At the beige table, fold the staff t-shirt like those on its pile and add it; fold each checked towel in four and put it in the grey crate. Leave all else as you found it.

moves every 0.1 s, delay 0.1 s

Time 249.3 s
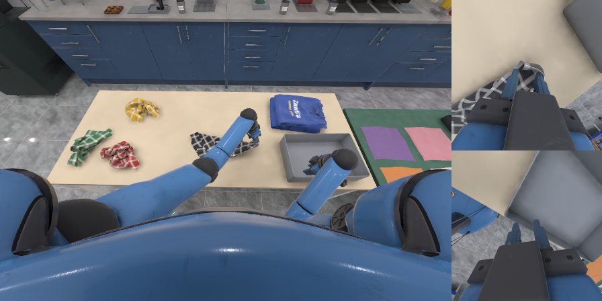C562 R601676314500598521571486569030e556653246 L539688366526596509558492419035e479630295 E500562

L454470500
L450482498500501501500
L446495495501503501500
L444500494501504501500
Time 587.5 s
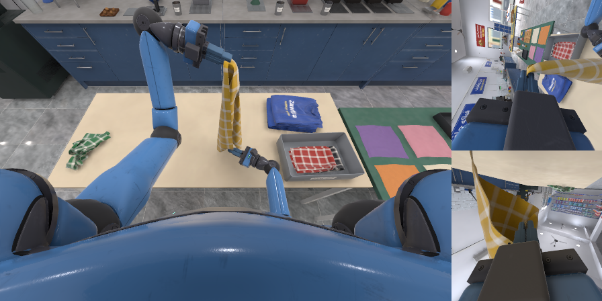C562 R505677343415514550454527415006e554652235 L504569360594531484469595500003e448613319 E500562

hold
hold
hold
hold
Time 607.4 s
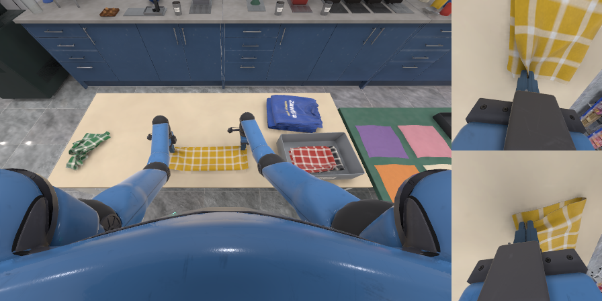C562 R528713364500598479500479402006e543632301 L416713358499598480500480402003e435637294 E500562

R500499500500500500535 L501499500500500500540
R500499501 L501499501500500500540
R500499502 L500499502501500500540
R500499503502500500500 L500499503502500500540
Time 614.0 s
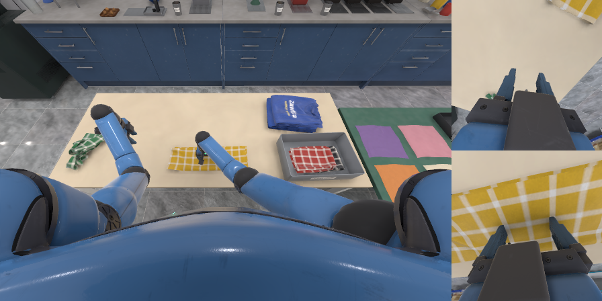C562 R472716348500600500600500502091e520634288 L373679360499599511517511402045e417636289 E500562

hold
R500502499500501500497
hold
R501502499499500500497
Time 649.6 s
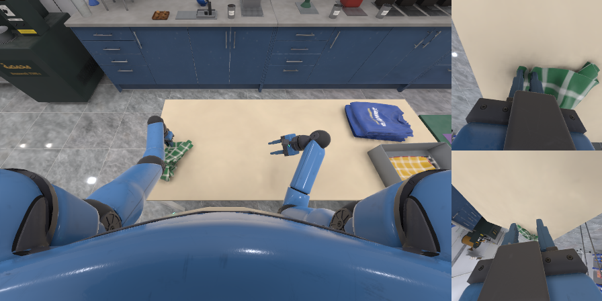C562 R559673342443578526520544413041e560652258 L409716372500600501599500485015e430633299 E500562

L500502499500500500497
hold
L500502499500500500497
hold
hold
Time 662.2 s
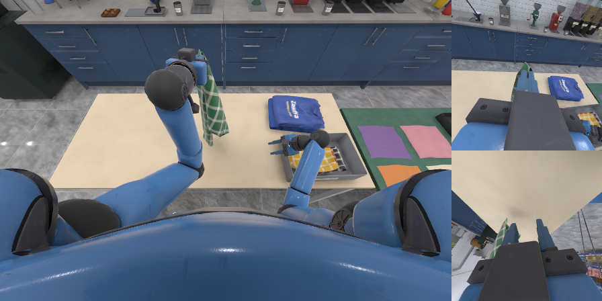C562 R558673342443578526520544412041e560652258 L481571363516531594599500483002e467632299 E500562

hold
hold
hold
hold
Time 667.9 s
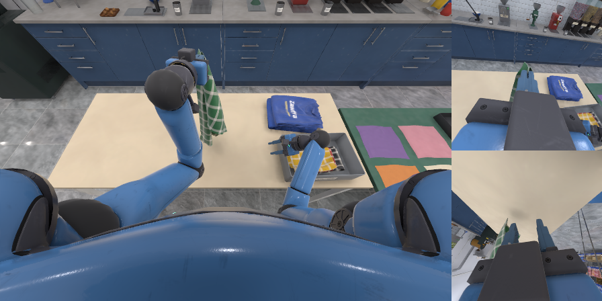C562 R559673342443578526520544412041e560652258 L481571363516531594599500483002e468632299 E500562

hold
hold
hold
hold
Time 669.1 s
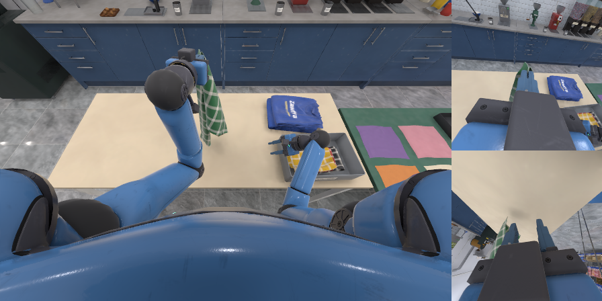C562 R559673342443578526520544412041e560652258 L481571364516531594599500483002e468632299 E500562

R491499499498502504500 L494499500501493495500
R489499498497503505500 L492499500502491493500
R488499498497504505500 L491499501502489492500
R488499498498504505500 L491499500501489492500
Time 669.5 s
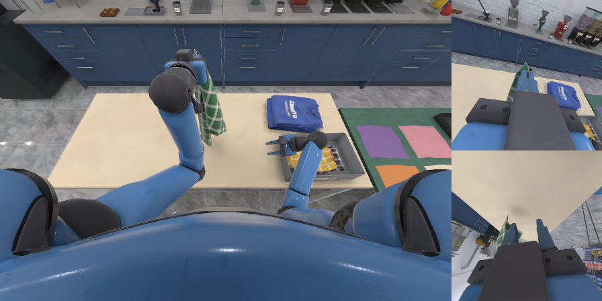C562 R554673342439575526513541410041e560652257 L478570364507528596599491495002e469633297 E500562

R488499498498504505500 L491499500501490492500
R488500497497503506500 L491499500502489492500
R488499498497503506500 L491499500502489492500
R489499498498504506500 L491499500501490492500
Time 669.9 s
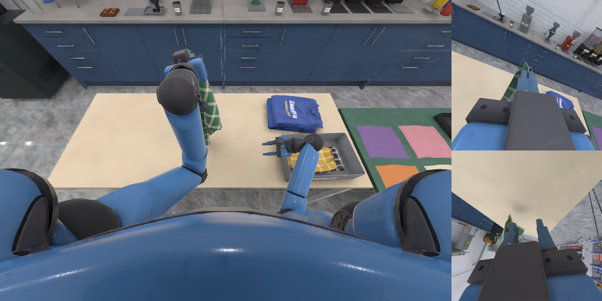C562 R549672341435571526505538408041e558652254 L474570364494526597597478511002e471633295 E500562

R488499498498504505500 L491499500501490492500
R488499498497504505500 L491499500502489492500
R488499498497503506500 L491499500502489492500
R489500498497503506500 L491499500501490493500
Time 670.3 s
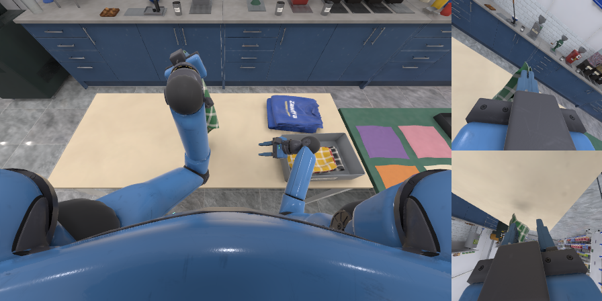C562 R544672340431567527496535406041e557653252 L470570364482525595591466526002e473633294 E500562

R488500498497504505500 L491499500501490492500
R488499498498504505500 L492500500502489492500
R488499498498503506500 L492500499502489492500
R489499498497503506500 L491499499501490492500
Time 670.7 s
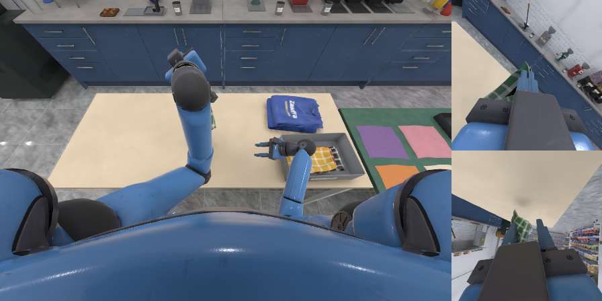C562 R538672339427562529489530405041e556653249 L466570364470526592581455539002e474633294 E500562

R489499498497504505500 L491499500501490492500
R488499498497504505500 L491500500502489492500
R488499498498504506500 L491500499501489492500
R488499498498504506500 L492500499501490493500
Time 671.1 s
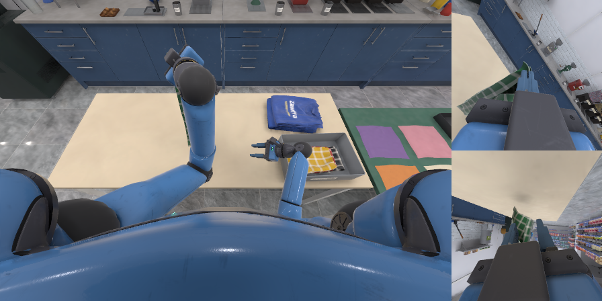C562 R533672338423557530481524405041e555653246 L462570364459528587567445550002e476631296 E500562

R488500498498503505500 L492499499503490493500
R487500498498502504500 L492499499504490493500
R486499499498502504500 L492499500505490494500
R486499499499502504500 L491499501506490495500
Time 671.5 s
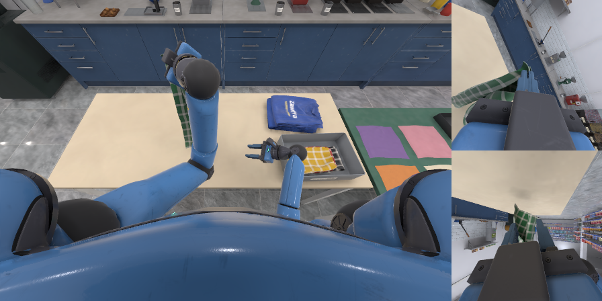C562 R527672338421552532475520405041e554653243 L458570364449529581552436556002e477629297 E500562

R486500498499502504500 L491499500506490495500
R486500498499502504500 L491499500506489495500
R486500499499501504500 L492499500506489495500
R486500499499501504500 L492499500506490495500
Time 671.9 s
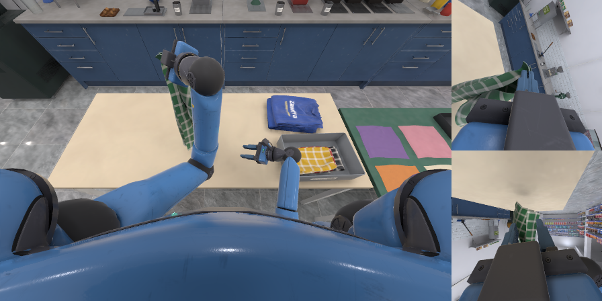C562 R521672337419548533471516406041e553653240 L454569364438527574537427557002e477629298 E500562

R486500499499502504500 L492499500506490495500
R486500498499502504500 L491499500506490495500
R486500498499501504500 L491499499506490495500
R486500499499501504500 L492499499506489495500
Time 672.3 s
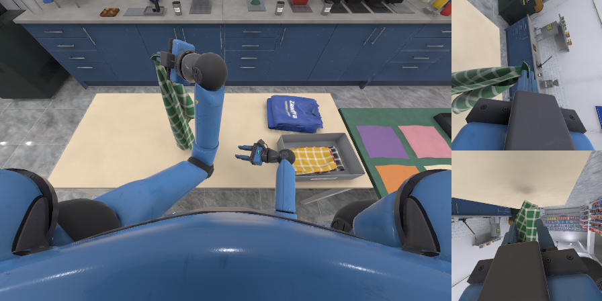C562 R514672337417543534468513406041e553653238 L451569364430525566523419555002e477628299 E500562

R486500499499502504500 L492499500507489495500
R486500499499502504500 L492499500507490495500
R486500498499502504500 L492499499506490495500
R486500498498501504500 L492500499506490495500
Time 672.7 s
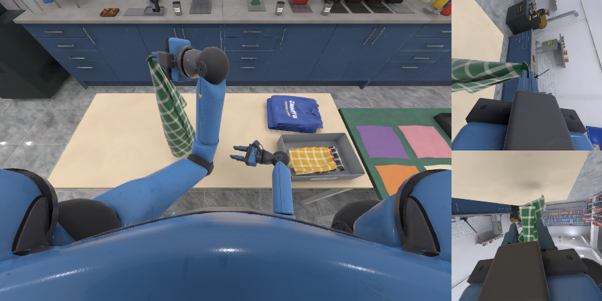C562 R508672336415539536465509407041e554652236 L447569364421525557507413549002e477627300 E500562

R487500499499501504500 L492500499506490495500
R486499499499502504500 L492500499506490494500
R486499499499502504500 L493500500506490494500
R486500499499502504500 L493499500506489495500
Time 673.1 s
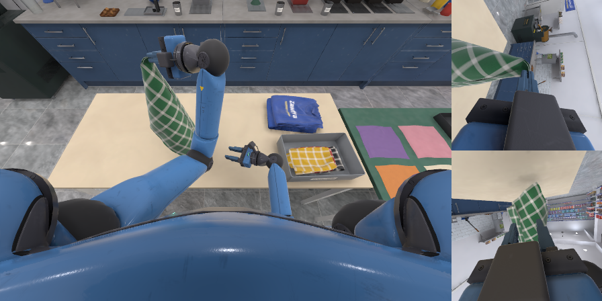C562 R502672336414534537462505407041e555652234 L443569364415527546493409540002e476624303 E500562

R486500498499501504500 L493499499506490495500
R487500498499501504500 L493500499506490495500
R490500499499501503500 L494500499505492496500
R492500499499501502500 L496500499503494497500
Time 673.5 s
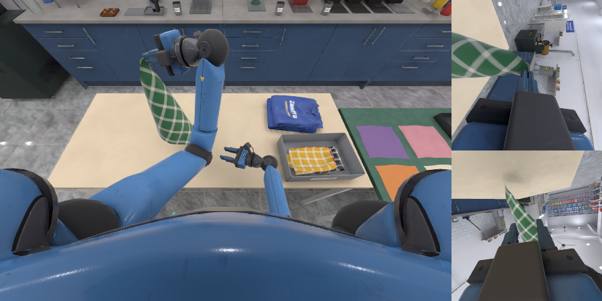C562 R496672335413530538460501408041e555652233 L440569364411530535480406529002e476621307 E500562

L498500500
hold
hold
hold
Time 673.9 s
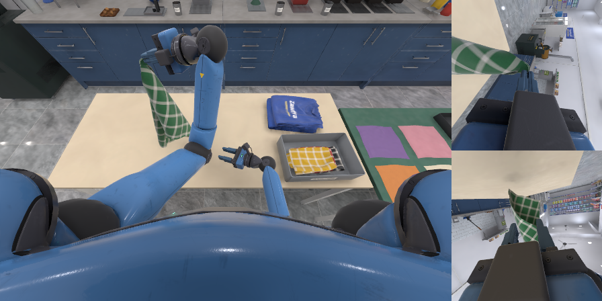C562 R494672335412529539460500409041e556652233 L439569364411531532477406527002e475620308 E500562

hold
R499499500
L500499500501500500500
hold
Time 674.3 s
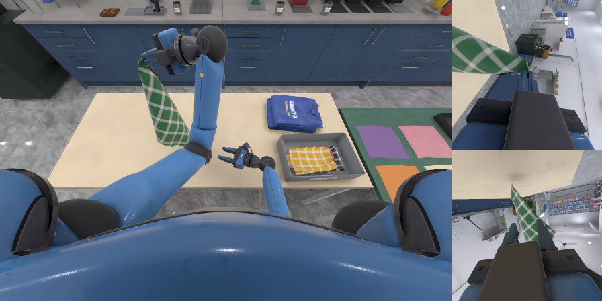C562 R494672335412529539460500408041e556652233 L440569364411531532477406527002e475620308 E500562

R499500500 L500500499
hold
hold
hold
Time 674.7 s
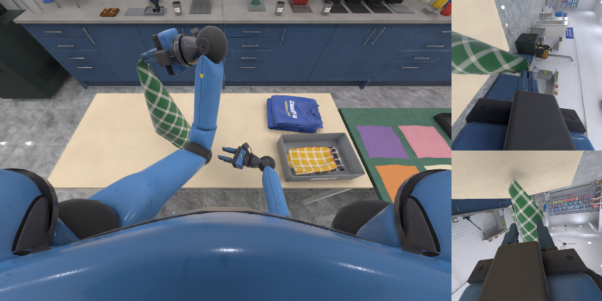C562 R494672335412529539460500408041e556652233 L439569364411531533477406526002e475620308 E500562

hold
hold
hold
hold
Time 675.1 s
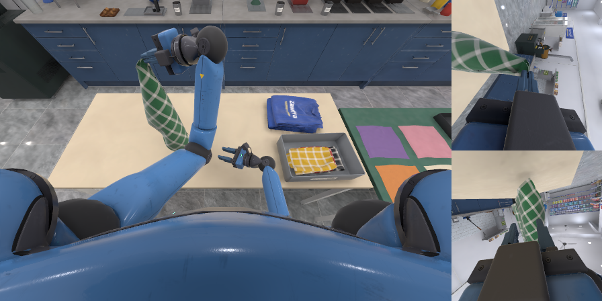C562 R494672335412529539460500408041e556652233 L439569364411531533477406526002e475620308 E500562

hold
hold
hold
hold
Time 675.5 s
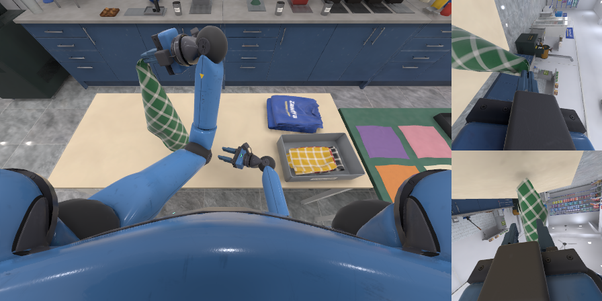C562 R494672335412529539460500408041e556652233 L439569364411531533477406526002e475620308 E500562

hold
hold
hold
hold
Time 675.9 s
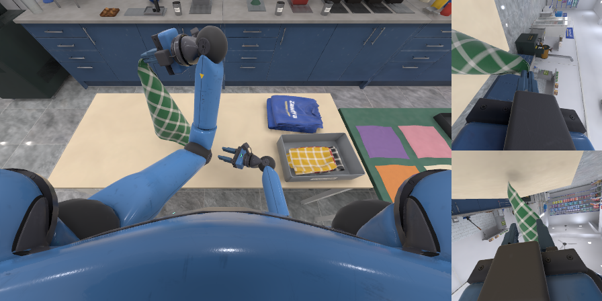C562 R494672335412529539460500408041e556652233 L439569364411531533477406526002e475620308 E500562

hold
hold
hold
hold
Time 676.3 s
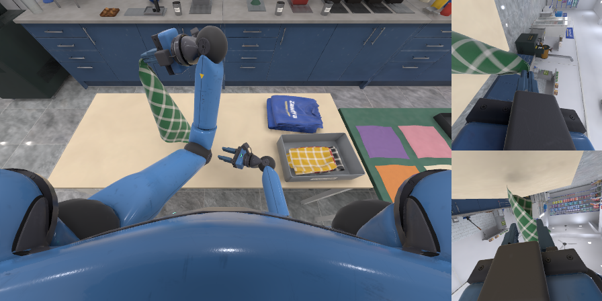C562 R494672335412529539460500408041e556652233 L439569364411531533477406526002e475620308 E500562

hold
hold
hold
hold
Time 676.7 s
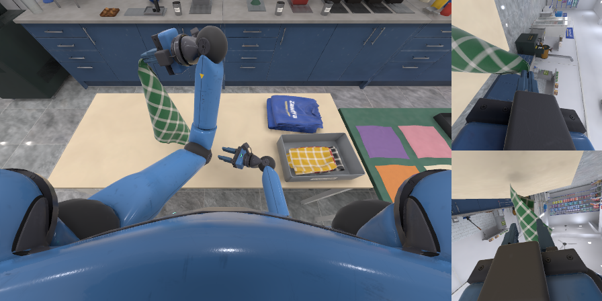C562 R494672335412529539460500408041e556652233 L439569364411531533477406526002e475620308 E500562

hold
hold
hold
hold
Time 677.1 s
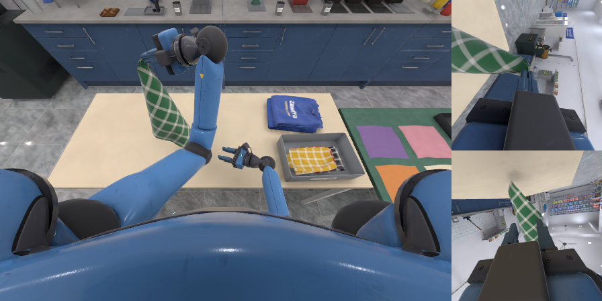C562 R494672335412529539460500408041e556652233 L439569364411531533477406526002e475620308 E500562

hold
hold
hold
hold
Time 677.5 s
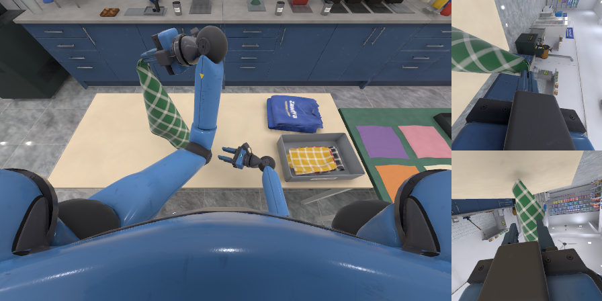C562 R494672335412529539460500408041e556652233 L439569364411531533477406526002e475620308 E500562

hold
hold
hold
hold
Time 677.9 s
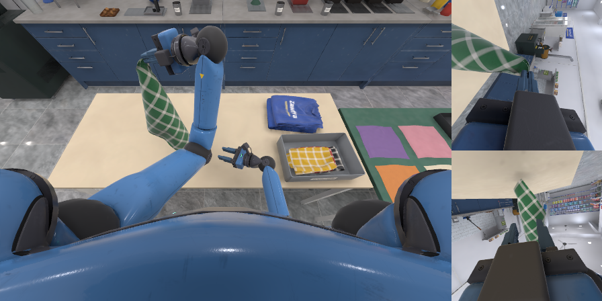C562 R494672335412529539460500408041e556652233 L439569364411531533477406526002e475620308 E500562

hold
hold
hold
hold
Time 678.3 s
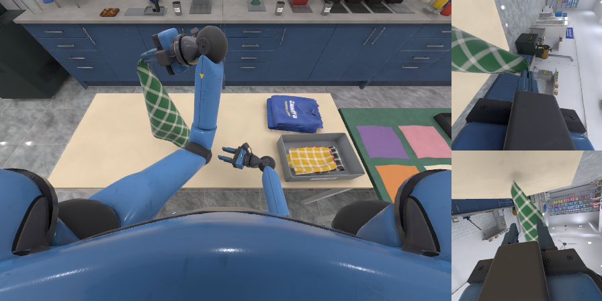C562 R494672335412529539460500408041e556652233 L439569364411531533477406526002e475620308 E500562

hold
hold
hold
hold
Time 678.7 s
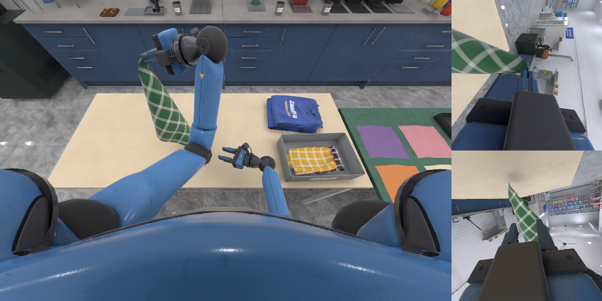C562 R494672335412529539460500408041e556652233 L439569364411531533477406526002e475620308 E500562

hold
hold
hold
hold
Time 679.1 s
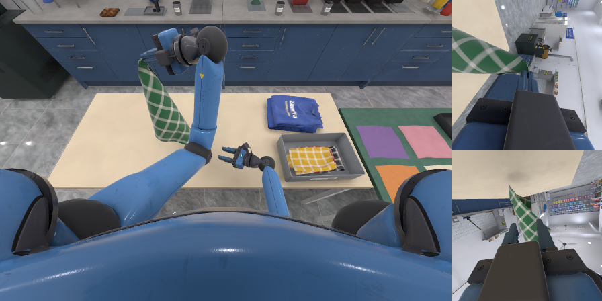C562 R494672335412529539460500408041e556652233 L439569364411531533477406526002e475620308 E500562

hold
hold
hold
hold
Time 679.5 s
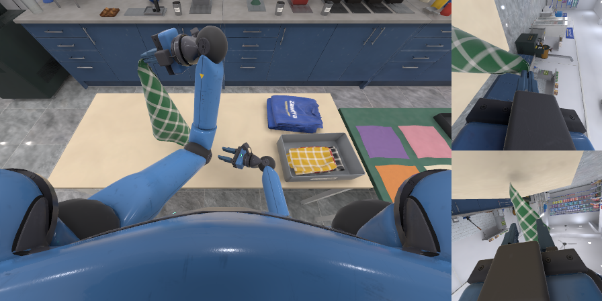C562 R494672335412529539460500408041e556652233 L439569364411531533477406526002e475620308 E500562

hold
hold
hold
hold
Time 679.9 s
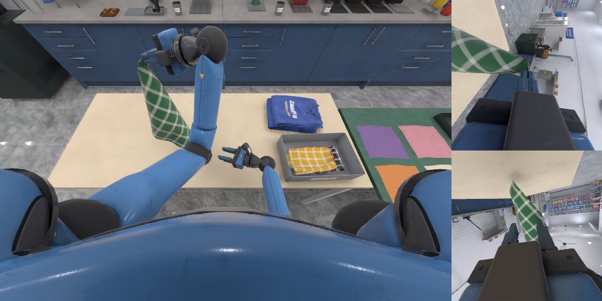C562 R494672335412529539460500408041e556652233 L439569364411531533477406526002e475620308 E500562

hold
hold
hold
hold
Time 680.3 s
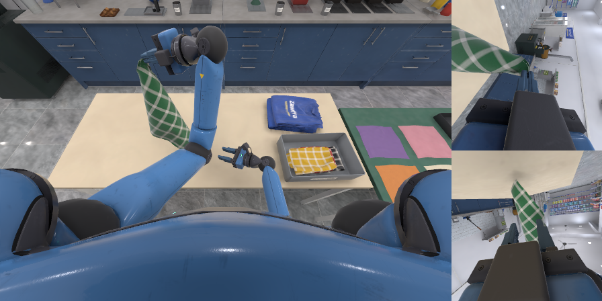C562 R494672335412529539460500408041e556652233 L439569364411531533477406526002e475620308 E500562

hold
hold
hold
hold
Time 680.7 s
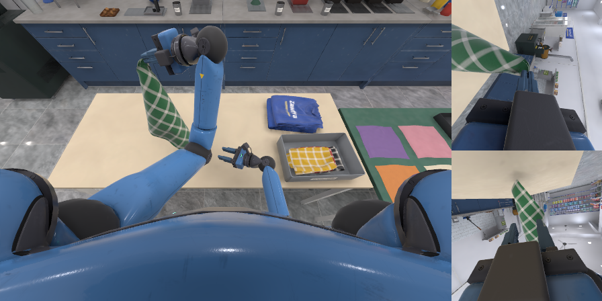C562 R494672335412529539460500408041e556652233 L439569364411531533477406526002e475620308 E500562

hold
hold
hold
hold
